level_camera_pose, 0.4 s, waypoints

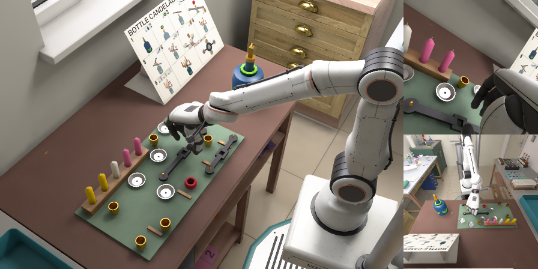R -48 1105 934, -2 100 1, -71 -2 71, 20, tips 24 37 155, 24 95 156, 9 62 105, -14 57 94, -31 55 84. Camera 1934, 1 75 66, 100 -1 0
R488776484498600501429498571020t500500500i500500500m500500500r500500500l500500500

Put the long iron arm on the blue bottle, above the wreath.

R488787483498600501429498571020
